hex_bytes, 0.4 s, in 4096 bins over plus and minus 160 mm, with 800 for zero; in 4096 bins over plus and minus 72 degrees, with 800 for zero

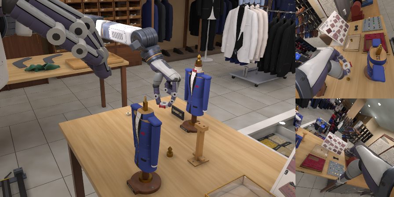R -105 92 238, 31 94 12, 88 -34 33, 96, tips 15 -12 123, 21 106 124, 4 106 125, -13 107 122, -28 104 102. L 56 352 774, -11 97 -23, -91 0 42, 13, tips 15 -27 124, 16 -65 125, 6 -45 63, -10 -43 56, -22 -41 51. Camera 1458, 0 40 92, 100 0 0

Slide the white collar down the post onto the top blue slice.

800800800800800800000800800800800800800800800800800800800800800800B868325A87757FD9FCFFF800800800800800800800800800800800800800800800
